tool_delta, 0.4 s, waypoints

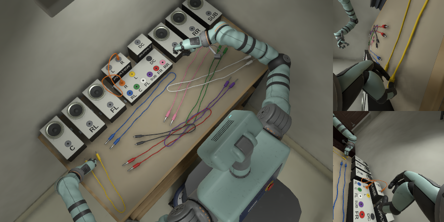R 49 1190 678, -50 86 -6, -86 -50 -11, 12, tips 14 22 91, 14 57 91, 5 36 62. L -350 1410 261, -29 86 42, -82 0 -57, 2, tips 15 -28 91, 15 -47 91, 6 -37 54. Base. Camera 1421, 0 94 34, 100 0 0

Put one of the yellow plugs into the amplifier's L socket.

R500500500500500500501t500500500i499501500m500500499 L478487470495507492498t503477484i505519486m500499499 B500500500
